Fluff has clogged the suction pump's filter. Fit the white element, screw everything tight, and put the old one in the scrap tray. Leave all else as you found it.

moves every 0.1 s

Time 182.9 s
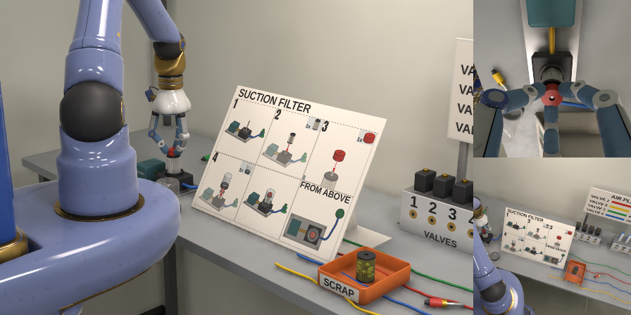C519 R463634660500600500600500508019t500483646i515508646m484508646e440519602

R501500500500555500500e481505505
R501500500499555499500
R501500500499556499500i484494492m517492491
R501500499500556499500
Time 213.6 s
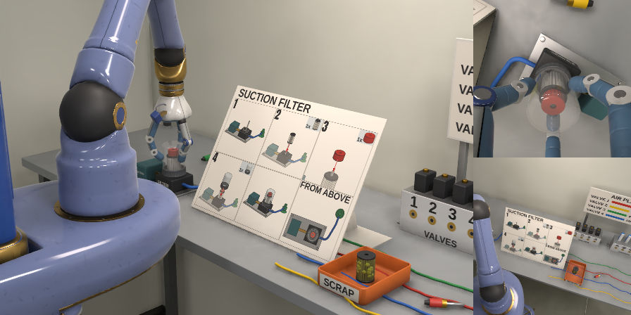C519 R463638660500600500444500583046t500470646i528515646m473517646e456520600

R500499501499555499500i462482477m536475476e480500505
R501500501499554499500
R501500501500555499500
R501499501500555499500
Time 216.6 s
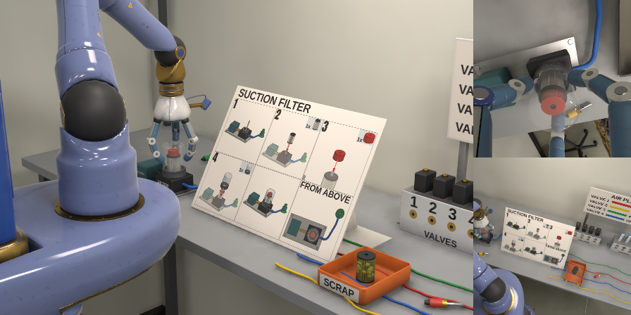C519 R463638660500600500493500400052t500467647i533510646m475524646e422528609

Rt500488500i507510500m488502500
Rt500485500i508512500m485502500
R500500500t500490500m489500500
Ri503505500m494499500
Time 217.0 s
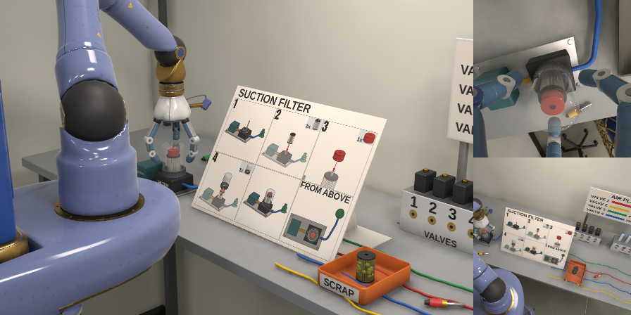C519 R463638660500600500493500400077t500453647i541521646m461525646e422528609

Ri501503500
R500498500
R500490500500497500500m499500500
R500479499500492500500
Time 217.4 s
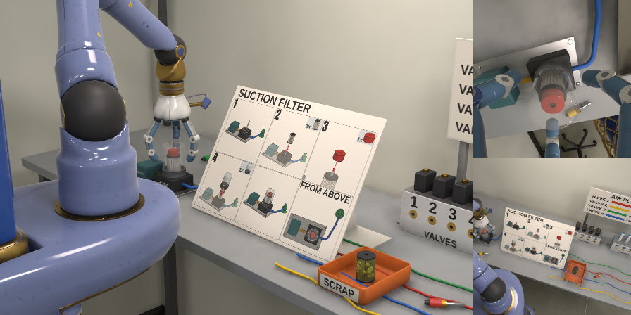C519 R463636660500600500495500400079t500452647i541524646m459524646e422527608

R500466498500488500500
R499455494500484500500
R497454484500483500500
R494458473500483500500
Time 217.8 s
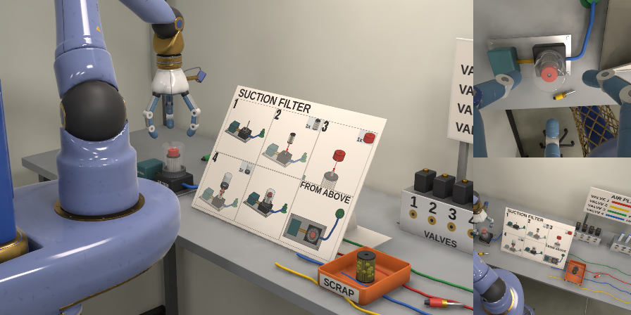C519 R462619657500600501517501401079t500452647i541524646m459524646e423517597

R492471463499483500500
R491484458499483500500
R493494465499486500500
R495498477499490500500
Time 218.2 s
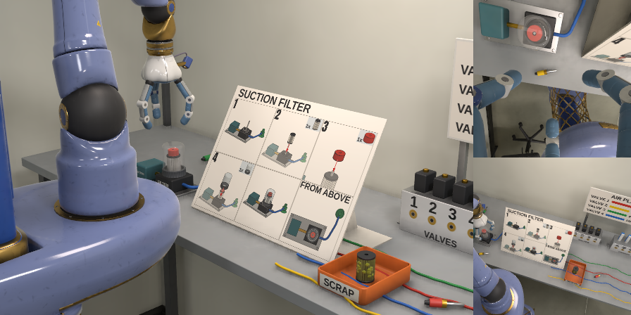C519 R459611641500600501539501408080t500452647i541524646m459524646e426505580

R498500489498495500500
hold
hold
R500500500500500500500
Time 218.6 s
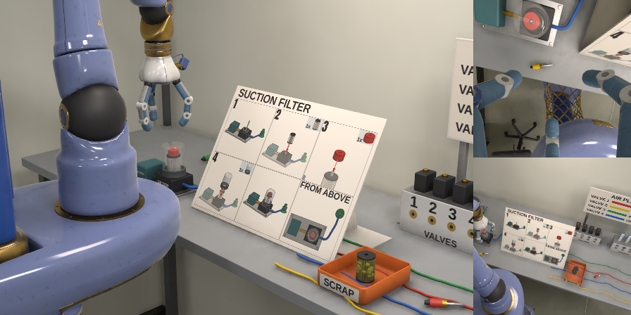C519 R458611639500600500544500410080t500452647i541524646m459524646e427505578

hold
hold
hold
hold
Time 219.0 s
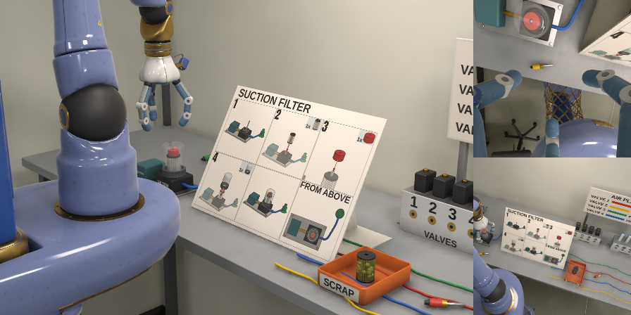C519 R458611638500600500544500410080t500452647i541524646m459524646e427504577

hold
hold
hold
hold
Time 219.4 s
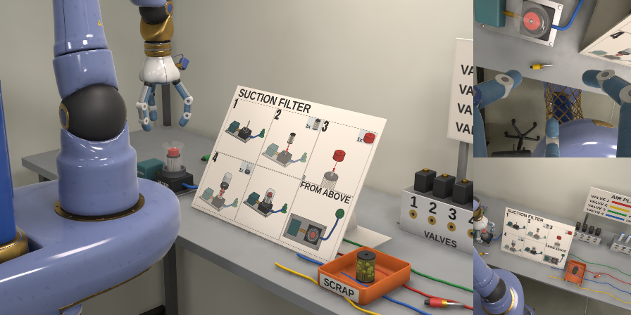C519 R458611638500600500544500410080t500452647i541524646m459524646e427504577

done
